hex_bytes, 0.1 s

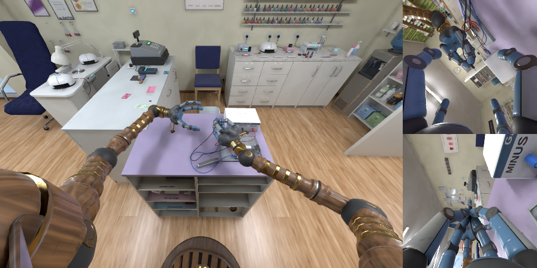R 95 567 638, -43 -1 90, -64 71 -30, 5, tips 0 -12 179, 13 0 178, 1 13 179, -12 0 180. L -22 560 675, 98 2 -19, -3 100 -5, 172, tips 0 95 179, 97 0 179, 0 -97 179, -97 0 179. Base. Camera 701, 0 72 69, 100 0 0

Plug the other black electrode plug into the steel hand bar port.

87573E79F782779801FFF8008167F37E48007EF8007E57F681B8007E886B7E88397778556ED2FE8007E68007DD800800800820800821800800800800800
